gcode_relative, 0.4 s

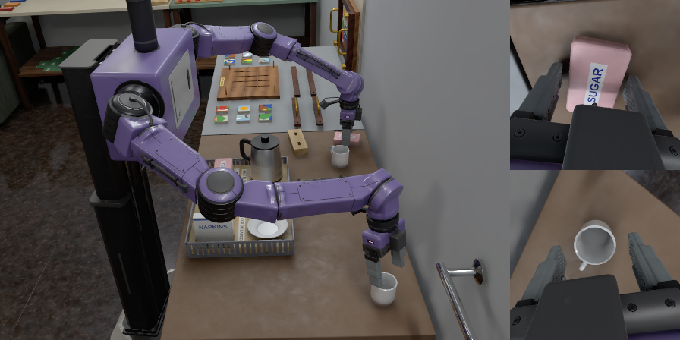R 662 -349 101, 15 -12 -98, -63 -77 0, 76. L 591 394 19, 0 0 -100, -13 -99 0, 74. Base. Camera 512 -1193 937, -14 82 -56, 99 13 -5

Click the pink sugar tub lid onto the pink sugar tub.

T2 G91 G1 X-0.1 Y0.3 Z-0.3 A0.0 B0.0 C0.0 S48.4
